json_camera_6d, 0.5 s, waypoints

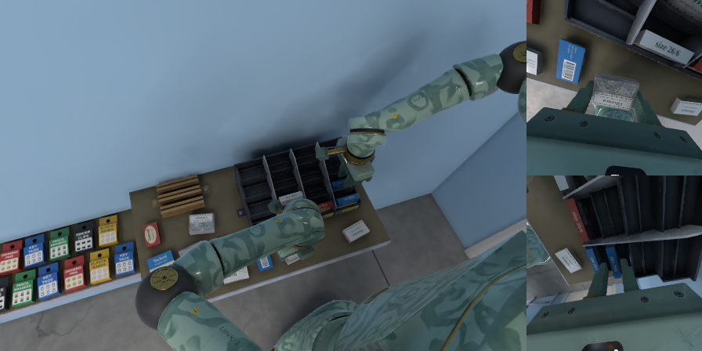R 219 8 886, -1 48 88, -30 -84 46, 23. L 81 189 846, 1 46 89, 90 -39 19, 66. Base. Camera 869, 3 -48 -87
{"right": {"position": [0.219, 0.008, 0.886], "rotation": [-0.954, 0.260, -0.150, -0.300, -0.837, 0.459], "gripper": 0.023}, "left": {"position": [0.081, 0.189, 0.846], "rotation": [-0.434, -0.797, 0.419, 0.901, -0.390, 0.191], "gripper": 0.066}, "base": [0.000, 0.000, 0.000]}

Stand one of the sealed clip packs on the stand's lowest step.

{"right": {"position": [0.151, 0.035, 0.823], "rotation": [-0.922, -0.372, -0.108, 0.263, -0.805, 0.531], "gripper": 0.040}, "left": {"position": [0.018, 0.140, 0.783], "rotation": [-0.851, -0.176, 0.495, 0.295, -0.939, 0.174], "gripper": 0.064}, "base": [0.000, 0.000, 0.000]}
